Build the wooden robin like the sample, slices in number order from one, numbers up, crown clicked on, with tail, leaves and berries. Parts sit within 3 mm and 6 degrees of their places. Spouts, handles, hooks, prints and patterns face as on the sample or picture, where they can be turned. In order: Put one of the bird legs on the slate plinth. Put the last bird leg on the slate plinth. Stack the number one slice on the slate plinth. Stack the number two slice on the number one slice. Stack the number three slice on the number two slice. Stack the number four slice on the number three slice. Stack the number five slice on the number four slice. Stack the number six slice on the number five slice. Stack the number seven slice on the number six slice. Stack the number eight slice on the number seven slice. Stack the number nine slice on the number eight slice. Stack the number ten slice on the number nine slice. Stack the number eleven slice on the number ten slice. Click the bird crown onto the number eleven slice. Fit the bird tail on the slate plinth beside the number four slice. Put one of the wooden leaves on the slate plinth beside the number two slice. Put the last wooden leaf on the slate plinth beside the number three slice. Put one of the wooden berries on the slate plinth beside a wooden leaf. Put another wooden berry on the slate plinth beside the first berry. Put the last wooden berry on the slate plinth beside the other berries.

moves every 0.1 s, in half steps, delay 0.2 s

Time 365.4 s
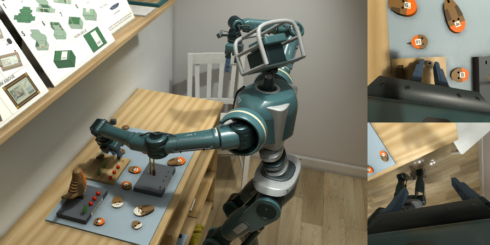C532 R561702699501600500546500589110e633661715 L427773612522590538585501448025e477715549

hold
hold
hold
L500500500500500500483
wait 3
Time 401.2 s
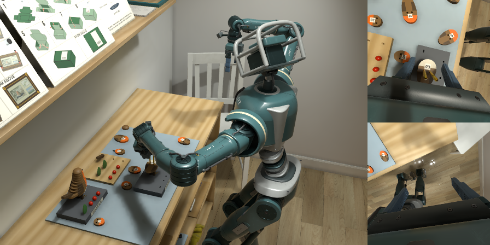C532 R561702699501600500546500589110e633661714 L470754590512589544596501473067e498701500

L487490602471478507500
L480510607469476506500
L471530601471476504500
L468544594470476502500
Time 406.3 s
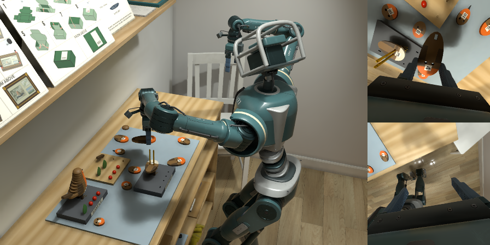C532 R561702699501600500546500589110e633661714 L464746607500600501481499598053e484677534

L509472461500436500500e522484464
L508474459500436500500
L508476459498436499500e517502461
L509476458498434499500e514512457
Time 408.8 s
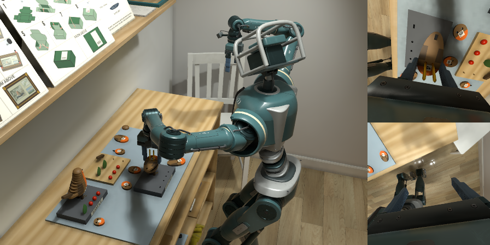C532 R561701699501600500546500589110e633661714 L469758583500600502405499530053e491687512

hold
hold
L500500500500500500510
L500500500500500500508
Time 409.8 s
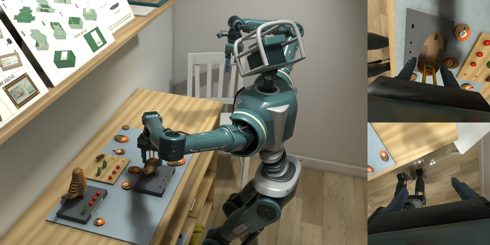C532 R561702699501600500546500589110e633661714 L468760583499600502405499530061e490689512

L521468523500516500500
L538482540500530500500
L551500553500544500500
L558516560500556500500
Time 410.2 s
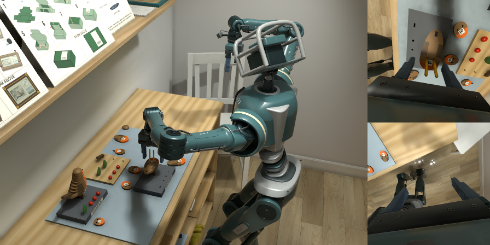C532 R561702699501600500546500589110e633661714 L472755586499600502407499537068e489686515

L560528562500560500500
L560534562500562500500e472492570
L558538558500560500500
L554542555500556500500
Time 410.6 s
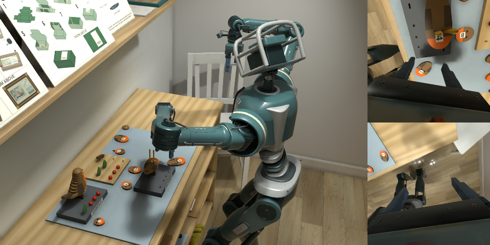C532 R561702699501600500546500589110e633661714 L484759599499600502430498571068e483685528

L542542545501544498500
L531540533501530498500
L518532517502514501500
L507524507
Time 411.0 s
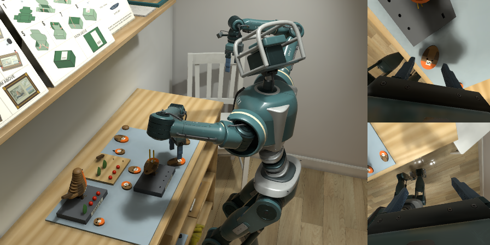C532 R561702699501600500546500589110e633661714 L494768610500600501461499592068e479687542

L502512501
hold
hold
hold
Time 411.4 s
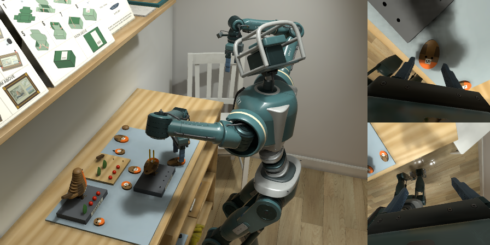C532 R561702699501600500546500589110e633661714 L496772611500600502464498593068e478689544

hold
L498518499
L497536498498500499500
L499538497
L500528500
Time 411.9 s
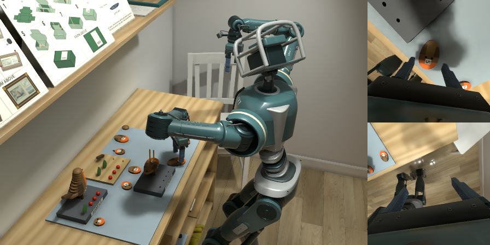C532 R561702699501600500546500589110e633661714 L496773611499600502464498593068e478690544

L500516500
hold
L500500500
hold
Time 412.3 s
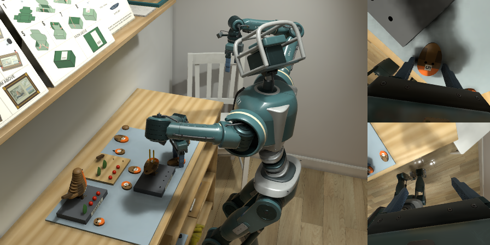C532 R561702699501600500546500589110e633661714 L496779611500600501464499593068e477693545

hold
L500500500500500500478
hold
hold
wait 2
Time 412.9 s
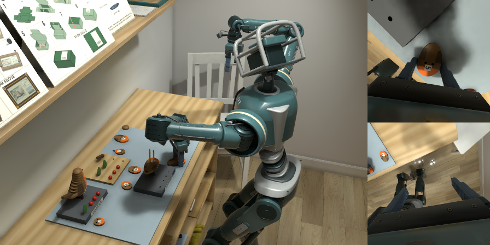C532 R561702699501600500546500589110e633661714 L496780611500600501464499593055e477693545

hold
L500500500500500500490
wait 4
L500476500e503480495
L498450499500496500500e507468486
L493420493500480500500e514458468
L485400483500464500500e521452454
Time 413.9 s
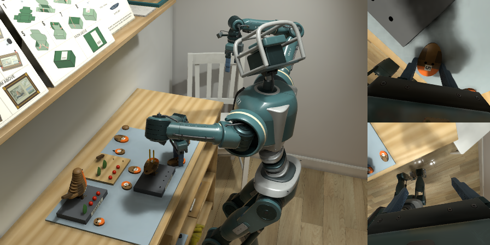C532 R561702699501600500546500589110e633661714 L496778611500600501464499593054e478692545

L469386470500452500500e528450437
L458386458498444499500e533458428
L446394445498440499500
L437404436498440499500
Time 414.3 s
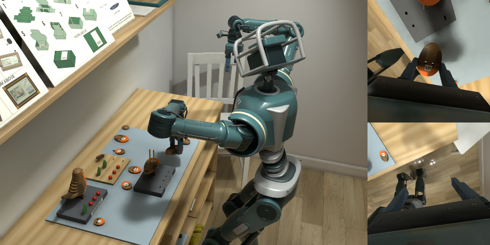C532 R561701699501600500546500589110e633661714 L492757607500600502443498582054e482682535

L428422428498442499500
L426444424500444500500
L434480432500458500500
L451512448497474501500
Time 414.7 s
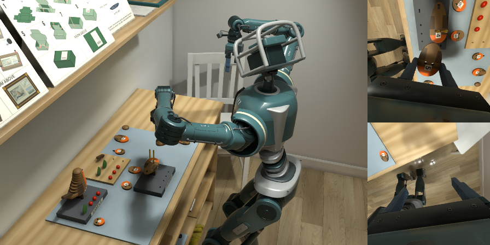C532 R561702699501600500546500589110e633661714 L479737594501600502414500550054e490679519

L471528471497488501500
L489526491
L498516499
hold
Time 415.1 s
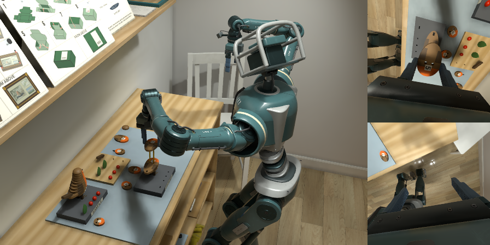C532 R561702699501600500546500589110e633661714 L468737583501600501405500530054e493683511

hold
hold
hold
L499512502e499498502
L501526503499500502500e498498503
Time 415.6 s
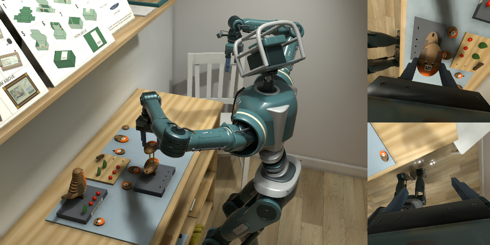C532 R561702699501600500546500589110e633661714 L468739583500600501405500530054e493683511

L502540501
L502552501
L500564500
L500566500
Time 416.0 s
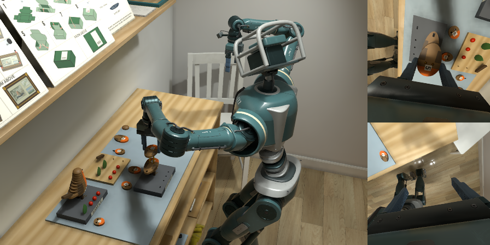C532 R561702699501600500546500589110e633661714 L469745583500600501405499530054e492684512

L500552500
L500534500
L500516500
hold
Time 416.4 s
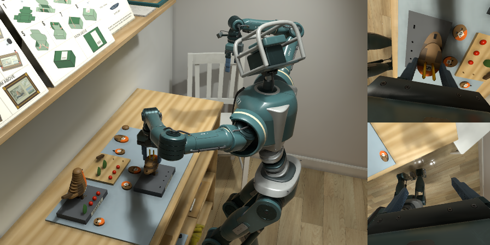C532 R561702699501600500546500589110e633661714 L468757583500600501405499530054e491688512

hold
L500502500500500500510
L500502500500500500509
L500500500
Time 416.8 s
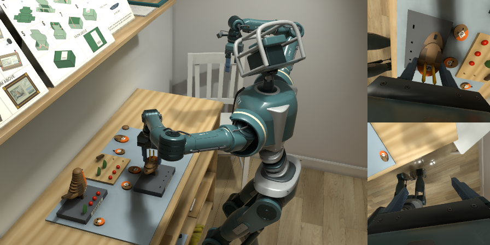C532 R561702699501600500546500589110e633661714 L468758583500600501405499530060e490689513

hold
hold
hold
L499486504500500500503
L499470512500502500500
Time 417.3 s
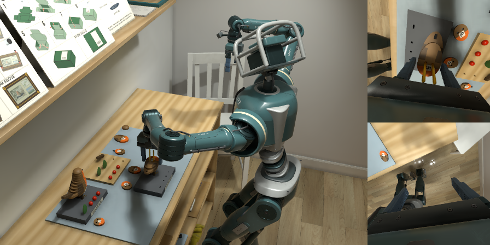C532 R561702699501600500546500589110e633661714 L468758583500600501405499530063e490689513

L492460533500514500500
L481458554500528500500e479468553
L468456573500546500500e472468570
L458454580500560500500e471476579
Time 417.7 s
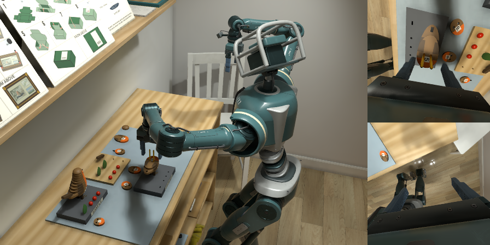C532 R561702699501600500546500589110e633661714 L467751590500600501408499540066e488685519

L455458583501566498500e473482583
L450460582503566499500e478488584
L448460581502568501500e483490587
L446462582502568501500
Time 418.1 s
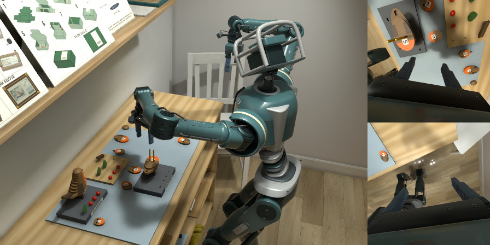C532 R561701699501600500546500589110e633661714 L458742605500600501431499573066e483681532

L446466582502566501500
L444472580501564503500
L449482569501550503500
L457492558502532501500
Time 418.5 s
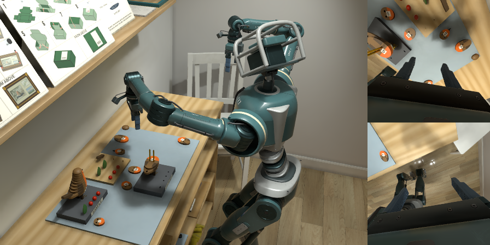C532 R561702699501600500546500589110e633661714 L447735623500600502474498597066e480680552

L471506536500516500500
L486514517
L495512504
L498504499501500503500
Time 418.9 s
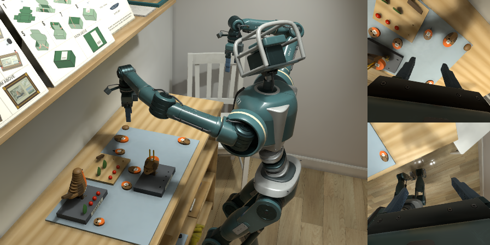C532 R561702699501600500546500589110e633661714 L439734633500600501495499600066e481683570

L498500499
hold
hold
hold
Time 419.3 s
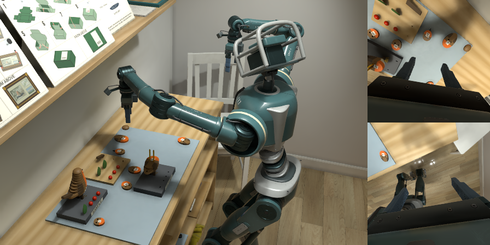C532 R561702699501600500546500589110e633661714 L439735633499600501495499600066e481684570

L499500497
L498500492500498500500 B500499498
L497500486 B501498495
L496500481500498500500 B501497493
L494500472500496500500 B501496491
L493500464500494500500 B501495489
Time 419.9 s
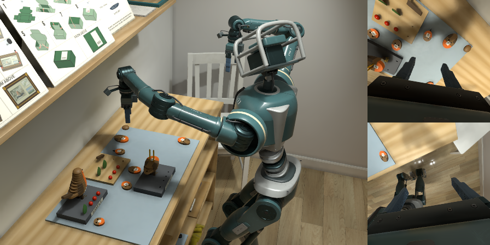C532 R562702700501600500546500589110e634661714 L439735633499600502495498600066e480684570

L493500460500494500500 B502494486
L491500456500494500500 B502494484
L490500450500494500500 B502493483
L490500443500492500500 B502492482
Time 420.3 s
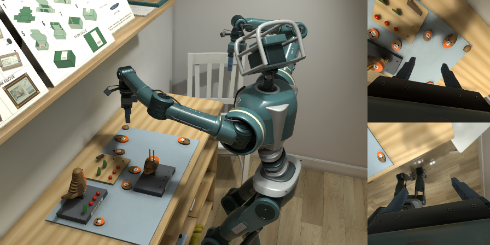C532 R565701703501600500549500587110e638661715 L439735633499600502495498600066e479683568

L489500440498492499500 B502492480
L489500437498492499500 B503491478
L487500433500492500500 B503491478
L488500432500490500500 B503490477
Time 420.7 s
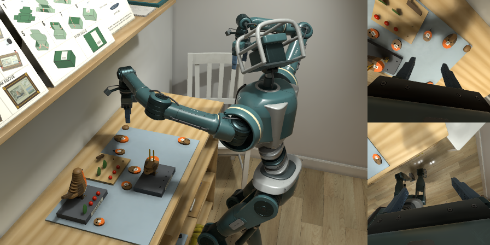C532 R572702707501600500554500584110e645661715 L439735633499600502495498600066e476683567

L488498432500490500500 B502490476
L487498429500490500500e505496441 B502490476
L487500429500490500500 B503490476
L487500429500490500500 B503490476
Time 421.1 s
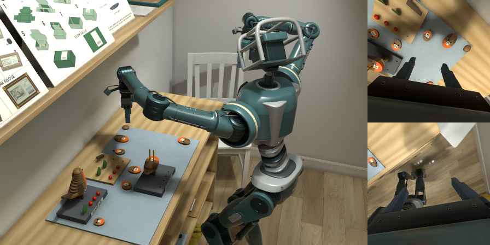C532 R581702713501600500560500580110e656661716 L439735633499600502495498600066e475683566

L486502431498492499500 B503491477
L487500433498492499500 B503491478
L488500435500492500500 B503491478
L489500440500492500500 B502491479
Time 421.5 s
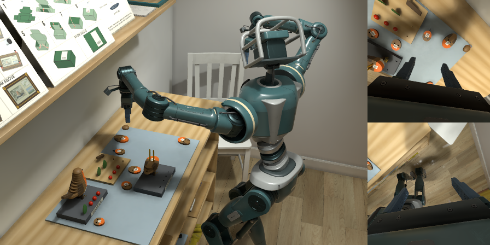C532 R590702718500600500566500575110e664661715 L439735633499600502495498600066e474685567

L490498443500492500500 B502492481
L489500447500492500500 B502493482
L491500453500494500500 B502493484
L492500458498494499500 B502494485
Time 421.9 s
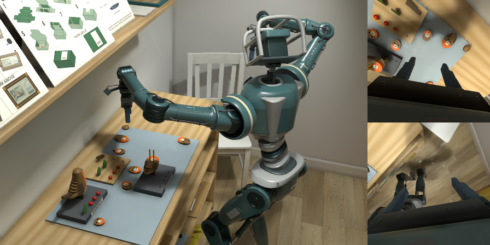C532 R597702721500600499570500572110e670661714 L439735633499600502495498600066e475686567

L494498465 B501495488
L494500469500496500500 B501496490
L495502475500496500500 B501497492
L497500483 B501498494
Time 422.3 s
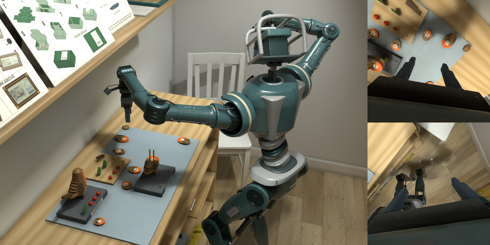C532 R603702723500600499573500569110e676661713 L439735634500600501495498600066e475688568

L498500492 B500498496
hold
hold
hold
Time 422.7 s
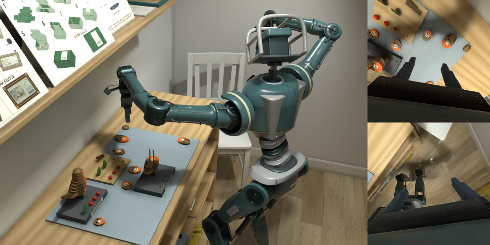C532 R606702724501600499574500567110e678661713 L439735634500600501495499600066e475689568

L490520515500506500500
L482542531500514500500
L472570549500528500500
L465590560500542500500
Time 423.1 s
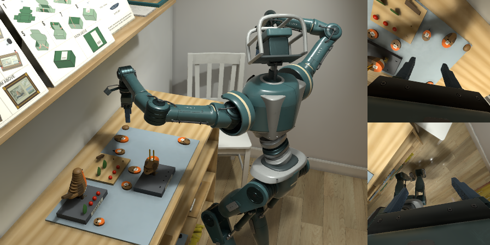C532 R606701724500600500574500567110e678661713 L438738636500600502499498600066e474690571

L461602563500548500500
L462602561500548500500
L470590549502540501500
L478572536502530501500
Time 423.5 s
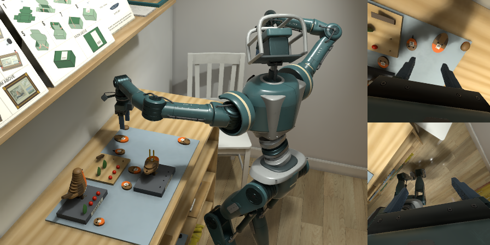C532 R606702724501600500574500567110e678661713 L431754647500600501524499597066e471694583

L488552518502516501500
L494534508
L498516503
hold
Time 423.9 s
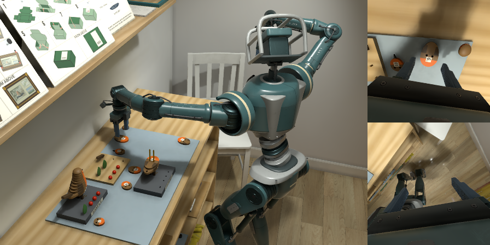C532 R606702724501600500574500567110e678661713 L427770655500600501545499589066e470701595

hold
hold
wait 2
L501518498
L502534497499498502500
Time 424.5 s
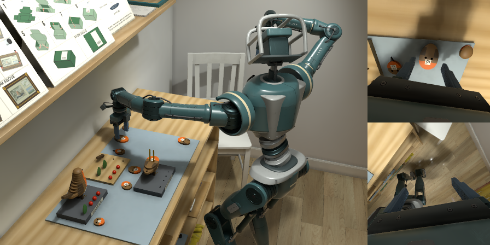C532 R606702724501600500574500567110e678661713 L426772655500600502545499589066e470702595

L499538497
L500528500
L500514500
hold
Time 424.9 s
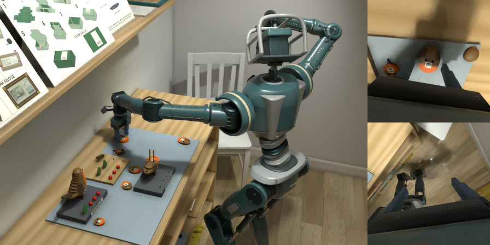C532 R606702724501600500574500567110e678661713 L426778655499600501544499590066e470705596

hold
hold
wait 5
L501500498500500500479
Le501492503
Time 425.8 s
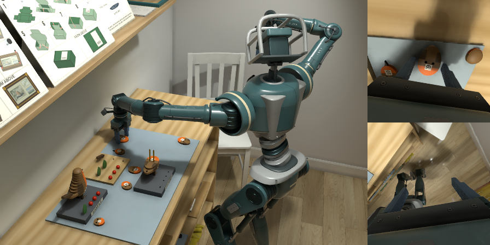C532 R606702724501600500574500567110e678661713 L426779655499600501544499590066e470705596

hold
L499500502
hold
hold
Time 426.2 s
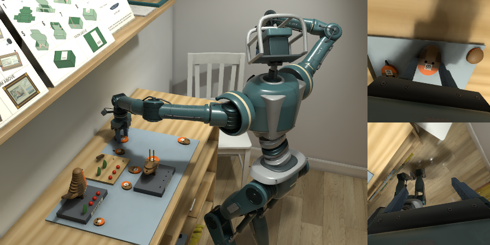C532 R606702724501600500574500567110e678661713 L426779654499600501544499590052e470704596

L500500500500500500490
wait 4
L501478498500498500500
L504454493500496500500
L515432474500482500500
L528422451500466500500
L537424433500448500500
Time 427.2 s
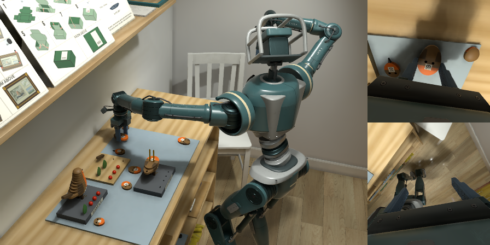C532 R606702724501600499574500567110e678661713 L427775654499600501543499590052e470702595

L545432425499438497500
L548442417499432497500
L550446413498430499500
L550452413498432499500
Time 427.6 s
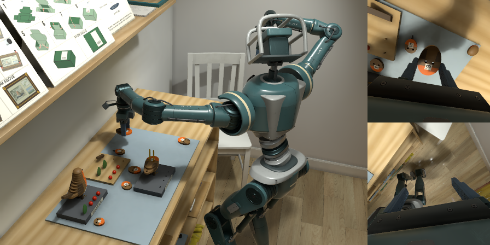C532 R606702724501600499574500567110e678661713 L436757639499600502503498600052e474695571

L553454413498432499500
L553458410498430499500
L554460408499432497500
L554464408499432497500
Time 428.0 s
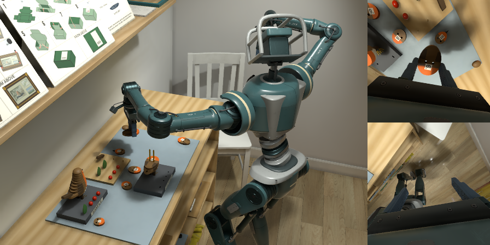C532 R606702724501600499574500567110e678661713 L445748623499600501460498592052e479698555

L555466407498432499500
L555470407498432499500e558560442
L554474408499438497500e559552448
L550484418499456497500e561530452
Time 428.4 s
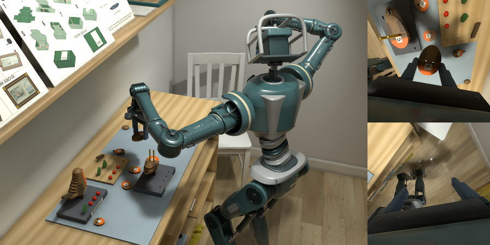C532 R606702724501600499574500567110e678661713 L458740601499600501417498556052e494710536

L542492430497474498500e559506455
L525504454498486499500e545496468
L512514479e527496482
L504512493
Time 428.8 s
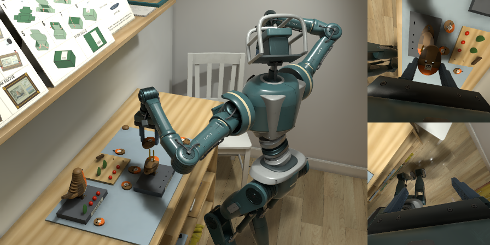C532 R606702724501600499574500567110e678661713 L468737584499600501405499530052e506714527

L501504498
hold
hold
hold
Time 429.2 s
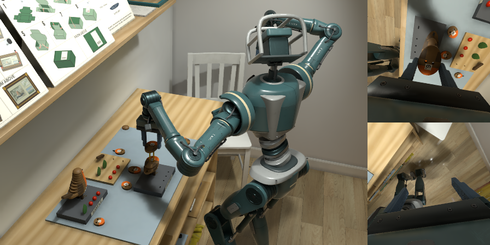C532 R606702724501600499574500567110e678661713 L469739583500600501404499529052e507714526

L500512500
L501526503
L501538503e513488492
L500544500e517478489
L501554498e521480487
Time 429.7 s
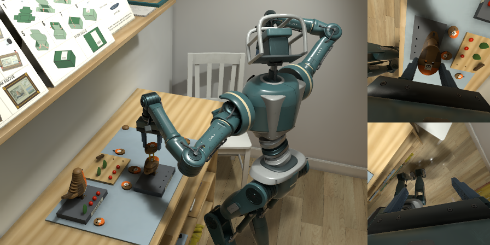C532 R606702724501600500574500567110e678661713 L469741583500600501404500529052e508714525

L500558500
L500548500
L500530500
L500512500499500502500
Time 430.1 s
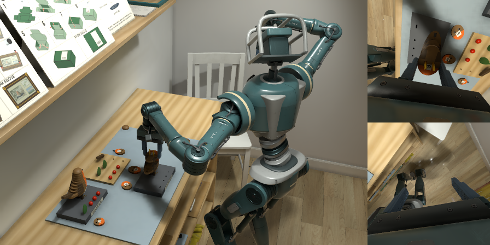C532 R606702724501600500574500567110e678661713 L469754583500600501404500529052e512710523

hold
L500500500
hold
L500500500500500500510
